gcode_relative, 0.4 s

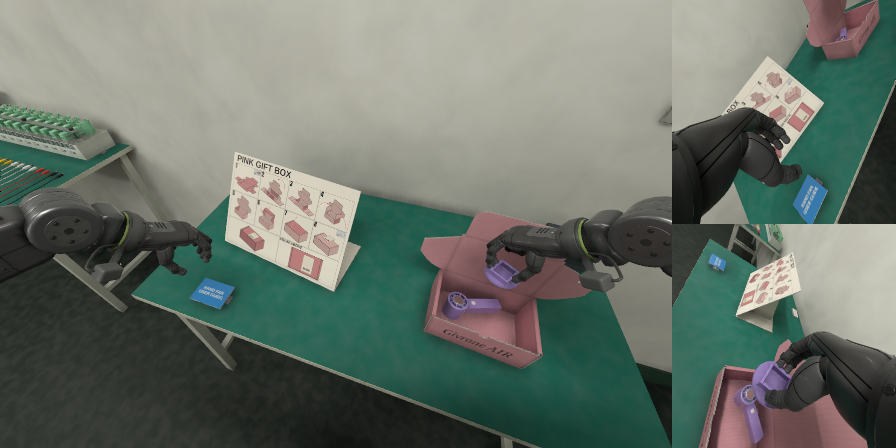R 417 -308 279, 0 0 -100, 80 60 0, 30, tips 13 15 105, 20 58 106, 5 57 106, -9 36 47, -18 35 43. L 431 274 271, 0 0 -100, -71 70 0, 31, tips 13 -18 104, 17 -61 105, 3 -61 105, -10 -62 102, -23 -63 91. Base. Camera 133 0 682, 70 0 -71, 0 -100 0

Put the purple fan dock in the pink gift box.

T1 G91 G1 X-6.5 Y-52.0 Z-88.6 A-0.1 B-0.3 C-3.5 S14.5
T1 M100 (thumb) -0.9 -1.0 1.0
T1 M100 (index) 0.7 1.5 1.0
T2 G91 G1 X0.0 Y0.0 Z0.0 A0.0 B0.0 C0.0 S30.7
